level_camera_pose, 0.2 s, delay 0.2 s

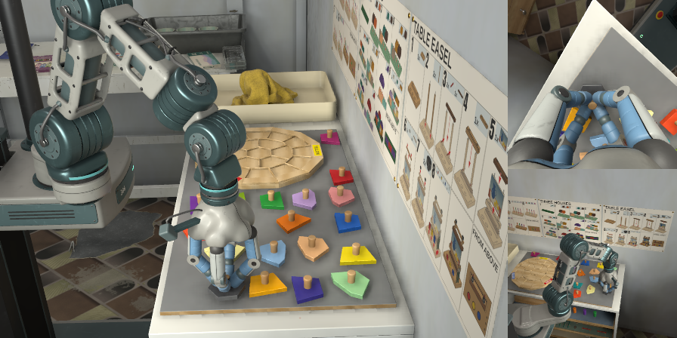R -68 617 795, 0 100 1, 14 -1 99, 8, tips 0 -13 156, 13 0 156, 0 14 156, -13 0 156. Base. Camera 655, -2 46 89, 100 3 0
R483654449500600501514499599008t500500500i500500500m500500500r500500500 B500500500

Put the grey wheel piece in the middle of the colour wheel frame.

R483647451500600501513499599000t500511494i481500489m500482489r519500489
